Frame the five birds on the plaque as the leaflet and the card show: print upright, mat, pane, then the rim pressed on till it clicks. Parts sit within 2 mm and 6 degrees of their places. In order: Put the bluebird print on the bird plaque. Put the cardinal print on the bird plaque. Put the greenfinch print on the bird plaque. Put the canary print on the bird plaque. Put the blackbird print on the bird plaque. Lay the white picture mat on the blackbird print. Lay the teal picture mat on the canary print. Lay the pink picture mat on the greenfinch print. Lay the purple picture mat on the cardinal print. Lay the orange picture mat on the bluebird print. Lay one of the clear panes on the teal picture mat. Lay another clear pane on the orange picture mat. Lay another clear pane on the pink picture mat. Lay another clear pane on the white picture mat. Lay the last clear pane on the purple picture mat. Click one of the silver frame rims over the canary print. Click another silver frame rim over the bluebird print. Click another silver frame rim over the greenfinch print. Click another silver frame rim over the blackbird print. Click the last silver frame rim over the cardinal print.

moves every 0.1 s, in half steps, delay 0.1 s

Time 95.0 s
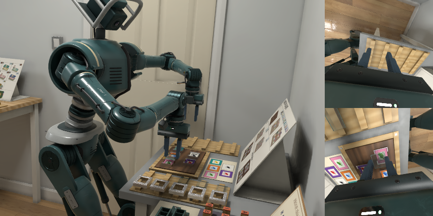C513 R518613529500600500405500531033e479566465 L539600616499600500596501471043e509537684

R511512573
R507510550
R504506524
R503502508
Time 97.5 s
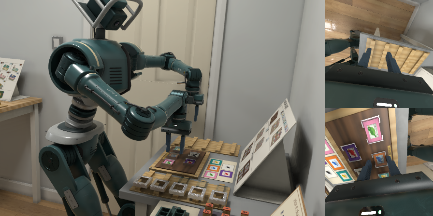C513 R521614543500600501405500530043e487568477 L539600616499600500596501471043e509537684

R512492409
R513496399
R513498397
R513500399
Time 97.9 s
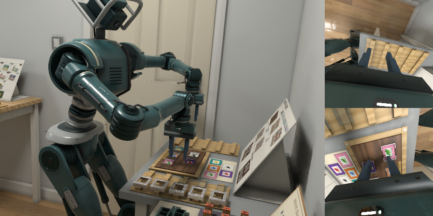C513 R524612524500600501405500530043e480564465 L539600616499600500596501471043e509537684

R513502397
R513504399
R514506403
R511506421
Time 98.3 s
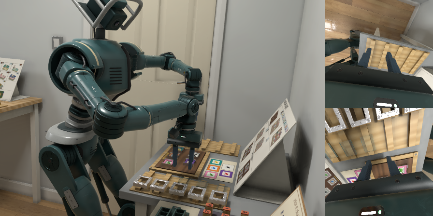C513 R527613502500600501405500530043e470560454 L539600616499600500596501471043e509537684

R506506445
R502504472
hold
hold
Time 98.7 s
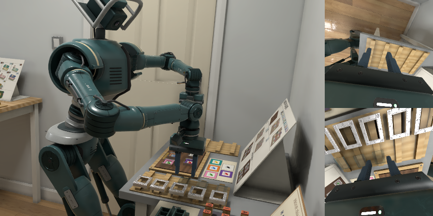C513 R528614492500600501405500530043e465559450 L539600616499600500596501471043e509537684

hold
hold
hold
R500500502
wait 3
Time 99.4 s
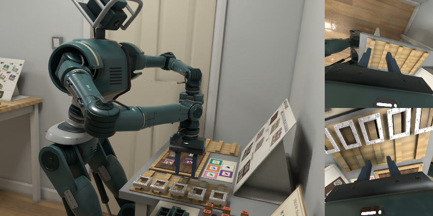C513 R528614492500600501405500530043e465559450 L539600616499600500596501471043e509537684

R500508500
R498516500500502500500
R498522500
R500520498
R500518498
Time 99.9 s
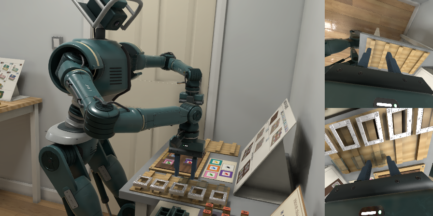C513 R528617492500600501405500531043e465560450 L539600616499600500596501471043e509537684

R500514500
hold
R500504500
R500502500500500500485
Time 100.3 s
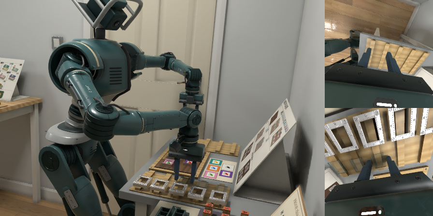C513 R528620492500600500405500531043e464561451 L539600616499600500596501471043e509537684

hold
hold
hold
hold
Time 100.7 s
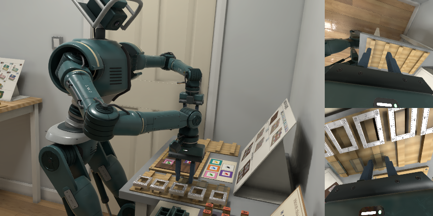C513 R528620492500600500405500531033e464561451 L539600616499600500596501471043e509537684

R500500500500500500494
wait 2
R500484500
R500468502
R495466516
R488476533
